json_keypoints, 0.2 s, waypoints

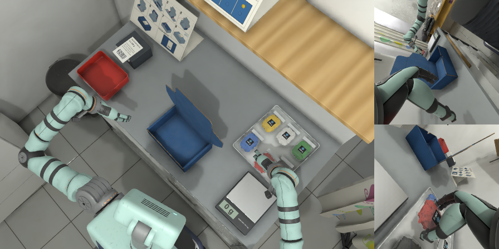R 599 -106 84, 27 -1 -96, 12 99 2, 60, tips 13 3 105, 17 76 106, 3 76 105. L 340 432 161, 35 9 -93, -31 95 -2, 76, tips 12 5 105, 18 -84 106, 3 -84 105. Base. Camera 195 -138 1511, 21 24 -95, 69 -73 -3
{"right": {"points": [566.0, -104.8, 199.1, 593.9, -146.1, 82.8, 603.8, -66.6, 84.6], "thumb": [12.5, 3.2, 104.7], "index": [17.4, 75.9, 105.6], "middle": [3.0, 75.8, 105.0]}, "left": {"points": [298.4, 421.2, 273.3, 325.2, 477.8, 160.2, 354.7, 386.2, 162.3], "thumb": [12.3, 4.9, 104.6], "index": [17.7, -84.0, 105.6], "middle": [3.2, -83.9, 105.1]}, "base": [0.0, 0.0, 0.000]}

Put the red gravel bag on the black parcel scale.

{"right": {"points": [519.6, -128.0, 201.0, 546.1, -163.1, 84.6, 555.9, -97.9, 85.9], "thumb": [13.6, 21.9, 103.7], "index": [17.7, 64.5, 105.5], "middle": [3.2, 69.0, 104.3]}, "left": {"points": [296.8, 419.8, 273.3, 325.2, 476.7, 160.9, 354.2, 385.6, 162.8], "thumb": [12.4, 4.9, 104.6], "middle": [3.3, -83.5, 104.7]}, "base": [-0.1, 0.1, 0.000]}
